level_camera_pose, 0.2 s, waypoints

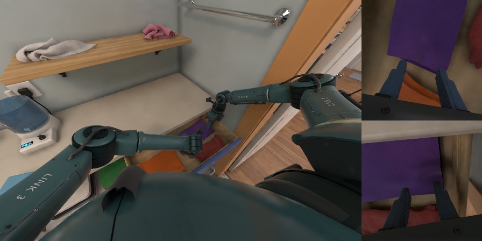R 180 577 473, -16 99 -3, 73 13 68, 35. L 16 577 320, -16 89 43, 61 44 -67, 45. Base. Head -20 49. Camera 1399, 0 75 66, 100 0 0
R545644368484599497573513568035 L504644330484589543561544433045 B500500500 E500500

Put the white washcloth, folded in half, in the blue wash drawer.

R545638368484599498572513568035 L504638330484589543561543433045
